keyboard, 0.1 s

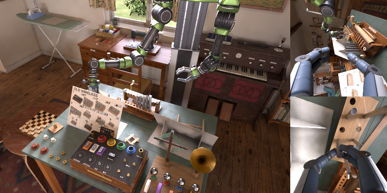R -356 969 1183, 0 100 4, 2 -4 100, 7, tips 0 -13 145, 12 9 146, -12 13 146. L 270 776 1177, -96 27 4, 27 96 4, 44, tips 0 31 145, 12 -31 147, -12 -30 147. Base. Camera 1133, 2 64 77, 100 -3 0

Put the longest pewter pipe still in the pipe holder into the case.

R> r14 x7 L> x1
